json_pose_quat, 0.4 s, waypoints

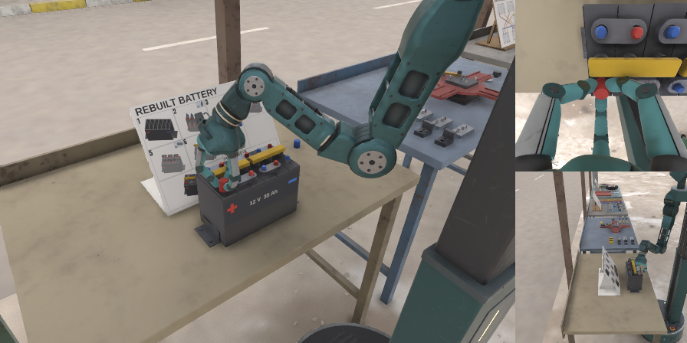R 326 280 179, 1 0 -100, -45 -89 -1, 15, tips 0 -15 151, 13 8 151, -15 8 151. Base. Camera -262 576 664, 68 -45 -57, -55 -84 1
{"arm": {"position": [0.326, 0.280, 0.179], "rotation": [0.003, -0.973, 0.233, -0.004], "gripper": 0.015, "thumb": [0.000, -0.015, 0.151], "index": [0.013, 0.008, 0.151], "middle": [-0.015, 0.008, 0.151]}, "base": [0.000, 0.000, 0.000]}

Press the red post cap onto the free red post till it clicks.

{"arm": {"position": [0.326, 0.280, 0.163], "rotation": [0.000, -0.973, 0.232, 0.001], "gripper": 0.032, "thumb": [0.000, 0.017, 0.129], "index": [-0.024, -0.014, 0.116], "middle": [0.023, -0.014, 0.116]}}
